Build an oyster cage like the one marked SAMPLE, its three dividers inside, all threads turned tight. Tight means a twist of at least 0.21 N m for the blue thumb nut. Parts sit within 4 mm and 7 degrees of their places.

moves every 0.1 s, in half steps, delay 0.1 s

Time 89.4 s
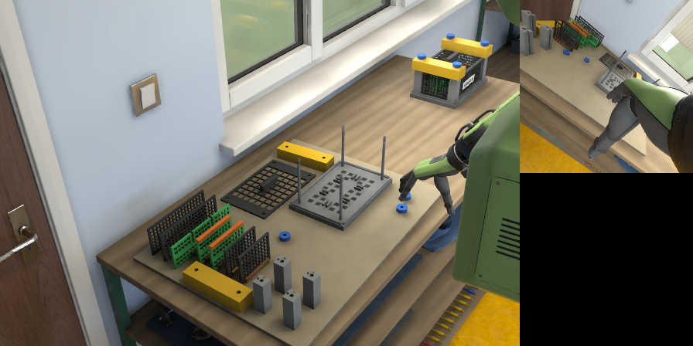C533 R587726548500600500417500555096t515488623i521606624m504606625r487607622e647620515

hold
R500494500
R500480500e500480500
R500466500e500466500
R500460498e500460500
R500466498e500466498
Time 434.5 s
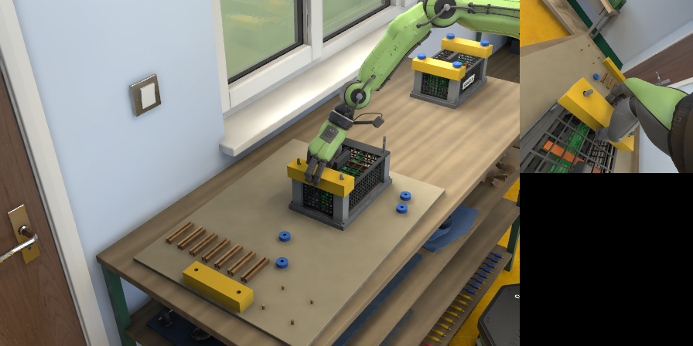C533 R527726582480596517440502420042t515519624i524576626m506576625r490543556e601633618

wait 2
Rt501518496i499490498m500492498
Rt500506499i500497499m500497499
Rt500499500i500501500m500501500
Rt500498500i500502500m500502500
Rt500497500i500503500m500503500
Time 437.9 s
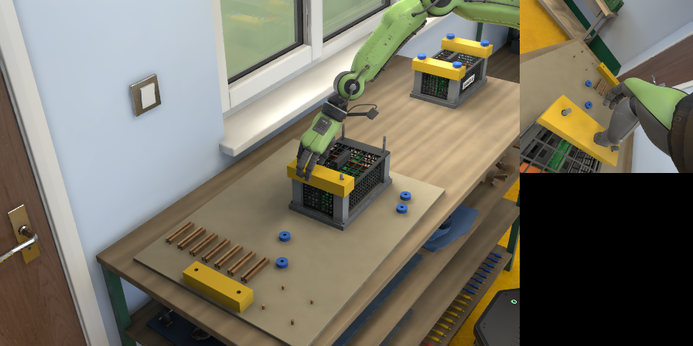C533 R519716573480596517440501420058t515510624i524583625m506583625r490540566e591624607

B556500500
B562500500
B566500500
B570500500
B572500500
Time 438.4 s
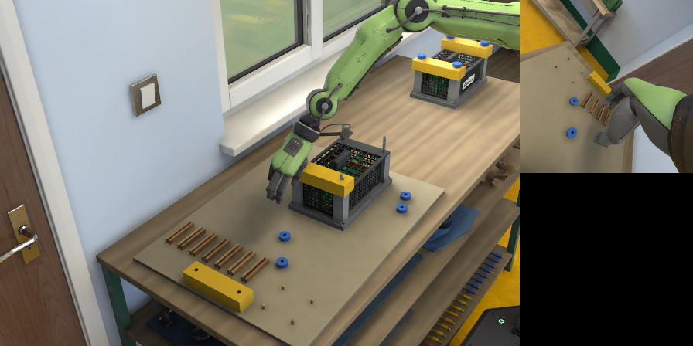C533 R499717548480597517440502420058t515510624i524583625m506583625r490540566e571624582

B573500500
B573500500
B572500501
B570500501
B566500500
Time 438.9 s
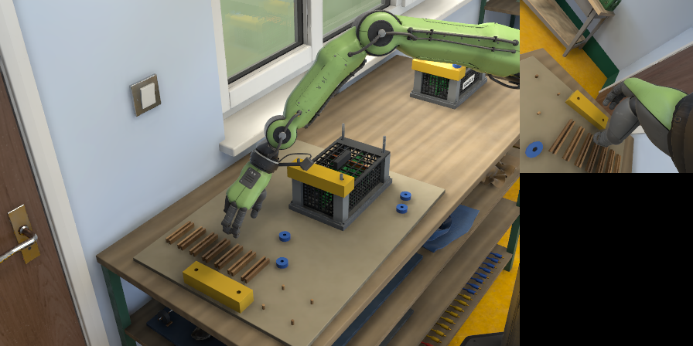C533 R475717518480597517440502420058t515510624i524583625m506583625r490540566e547624552

B561500500
B556500500
B549500500
B542500500
B534500500
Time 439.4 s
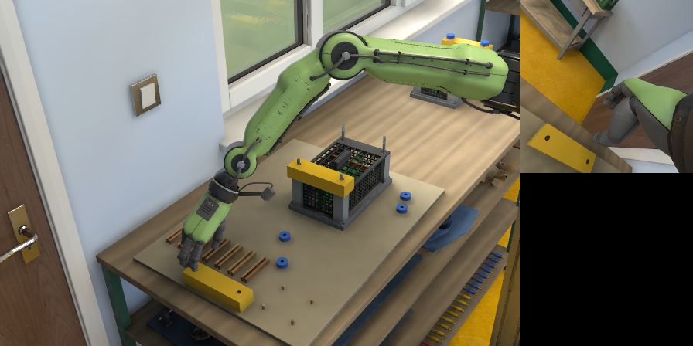C533 R456717495480596517440502420058t515510624i524583625m506583625r490540566e529624530

B526500500
B517500500
B508500500
hold
hold
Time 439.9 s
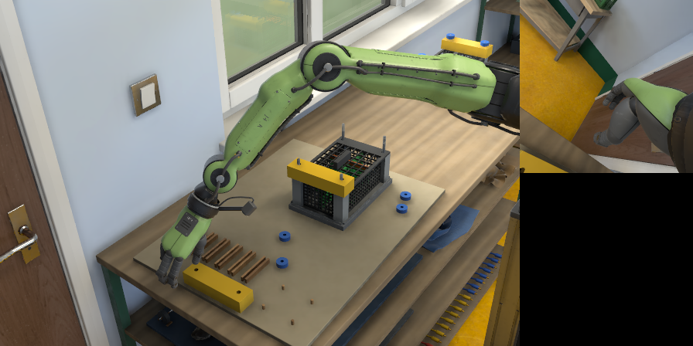C533 R450717487480597517440502420058t515510624i524583625m506583625r490540566e524624524

hold
hold
hold
R507504520497500495500t500496500i500504500m500504500
R518508545495502488500
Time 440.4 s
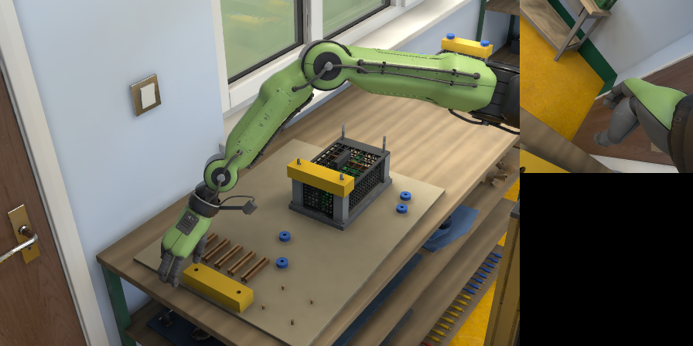C533 R450717488480597517440502420059t515510624i524583625m506584625r490540566e524624525

R528514571490502483500
R533520584486500480500
R535526585484500482500
R533526574483500484500
R528522556487500487500
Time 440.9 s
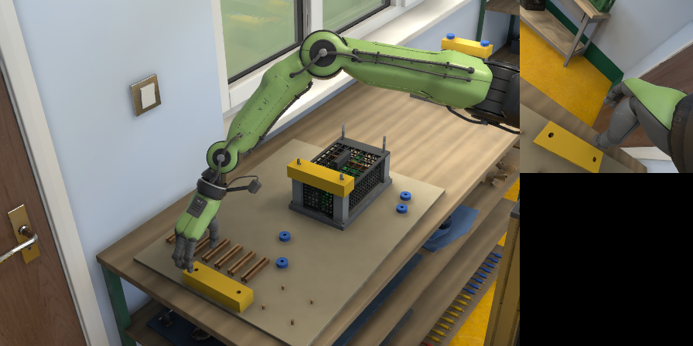C533 R459722507495600506439502420066t515506624i524587625m506587625r490540566e527629548

R519516540490502491500
R509508521
R502502507499500498500
hold
R500500498
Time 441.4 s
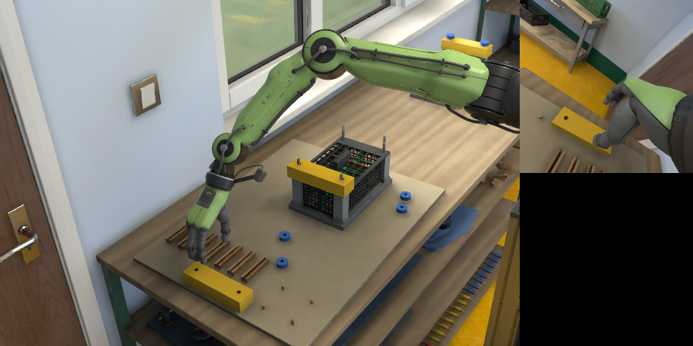C533 R462725514501600500439500421066t515506624i524587625m506587625r490540566e528632554

hold
R500508500e500508500
R500522500e500522500
R500538500e500536500
R499550498e500544498
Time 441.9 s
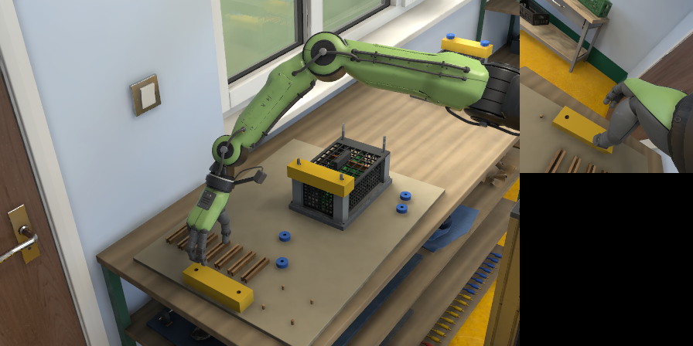C533 R463728514501600500439500421066t515506624i524587625m506587625r490540566e528636554

R498560500e499548498
R498556500e499548498
R498550500e500546500
R497546497e500544500
R497548497e500546500
